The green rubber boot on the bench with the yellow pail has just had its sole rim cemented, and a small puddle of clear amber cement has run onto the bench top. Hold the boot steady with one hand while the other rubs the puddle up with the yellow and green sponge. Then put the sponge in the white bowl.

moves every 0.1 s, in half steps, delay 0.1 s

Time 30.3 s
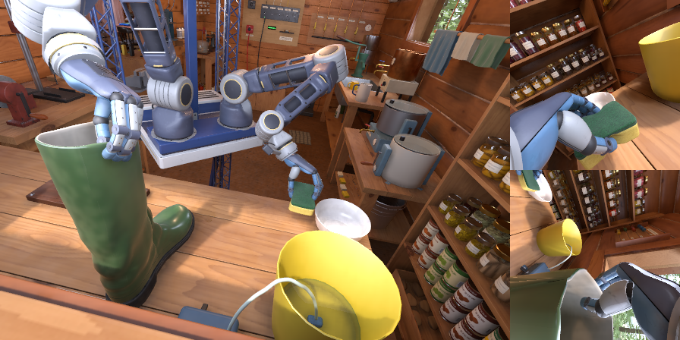C533 R461551325504588452595482475007t512527604i518546606m503547605r489548602e429490429 L554610385509588453403518515046t513492605i518434606m503433606r489430603e568538470

L602498484500474500500e510516508
L586500489500474500500e506516498
L566500491499476498500e502512492
L549500494499482498500e500512488
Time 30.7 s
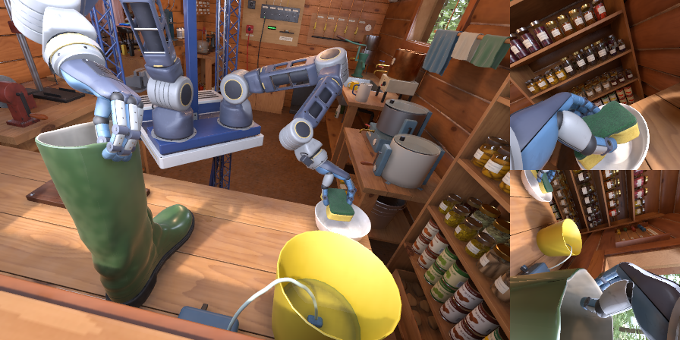C533 R461551325504588452595482475007t512527604i518546606m503547605r489548602e429490429 L573610382517588455402518498046t513492605i518434606m503433606r489430603e570540471

L527500497500490500500
L507498500500496500500
hold
hold
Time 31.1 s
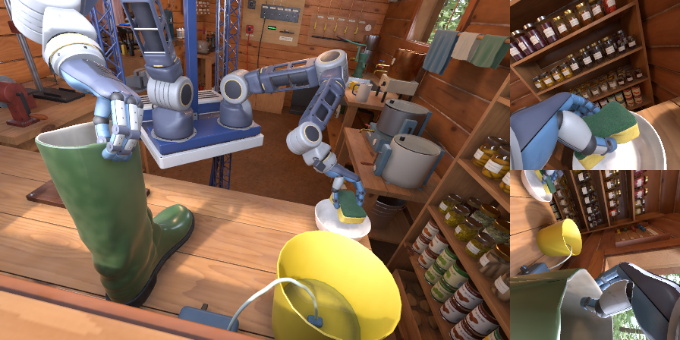C533 R461551325504588452595482475007t512527604i518546606m503547605r489548602e429490429 L578610381520588457402518491046t513492605i518434606m503433606r489430603e570542470

hold
hold
hold
L498498501
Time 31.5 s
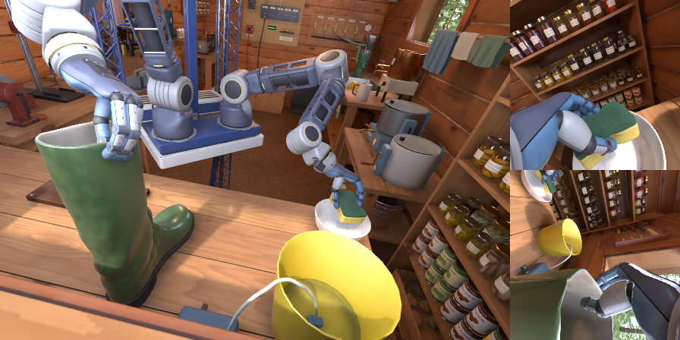C533 R461551325504588452595482475007t512527604i518546606m503547605r489548602e429490429 L578610381520588457402518491046t513492605i518434606m503433606r489430603e570542470

hold
hold
Rt502511497i499491497m501497499 L498530501
Rt501504499i500497499m500499500r500499500 L497560502
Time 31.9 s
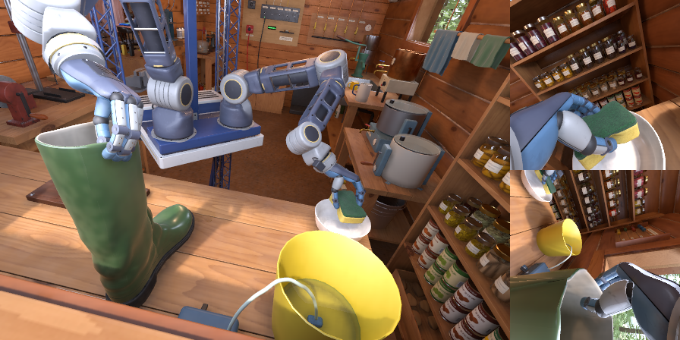C533 R461551325504588452595482475007t512527604i518546606m503547605r489548602e429490429 L578611381520588456402518491046t513492605i518434606m503433606r489430603e570542470

Rt500499500i500501500m500501500r500501500 L497564502e508546483
Rt500497500i500503500m499503500r500503500 L497552502e507544486
Rt500495500i500505500m500505500r500505500 L497540502
Rt500484500i500521499m500517500r500513500 L497528502
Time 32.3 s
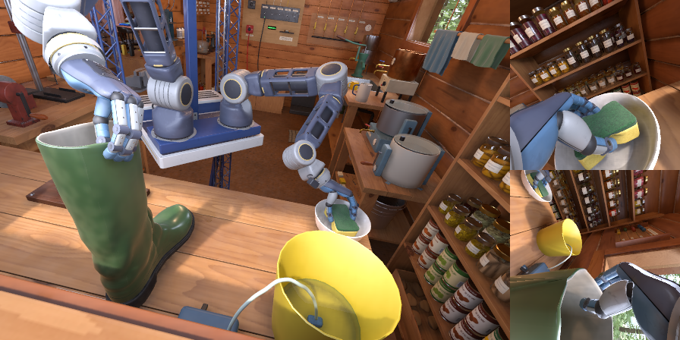C533 R461551325504588452595482475012t512524604i518549606m503549605r489550602e429490429 L577624381520588457402518491046t513492605i518434606m503433606r489430603e571550467

Ri500522499m500518500r500517500 L498512501
Rt501490500i500515499
Rr500509500
hold
